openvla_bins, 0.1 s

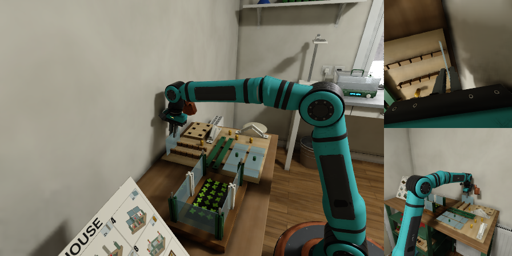R -94 30 1064, -12 84 53, -90 -32 29, 10. Camera 620, -4 -88 -47

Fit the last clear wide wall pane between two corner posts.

128 128 128 128 128 128 17
